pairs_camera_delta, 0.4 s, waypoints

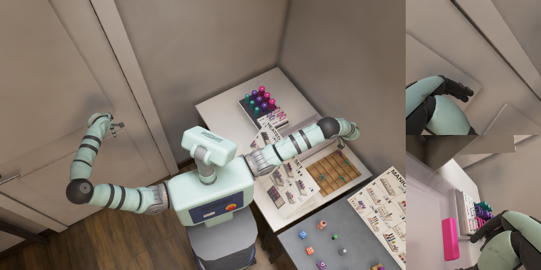R 612 -20 1658, 5 12 99, -93 -36 9, 29, tips 13 11 105, 13 68 105, 6 37 63. L -419 -40 1448, 8 49 87, 31 81 -49, 81, tips 13 10 103, 18 -89 104, 3 -90 105. Base. Camera 1617, -8 -49 -87

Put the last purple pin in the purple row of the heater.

R: position x=+101 y=+57 z=-19 rotation rx=-10.9 ry=+8.3 rz=+23.0 grip=+1 thumb thumb_x=+0 thumb_y=+0 thumb_z=+0 index index_x=+0 index_y=+1 index_z=+0 middle middle_x=+0 middle_y=+0 middle_z=+0 | L: position x=+0 y=+0 z=+0 | base forward=+0 left=+0 turn_left=+0.0
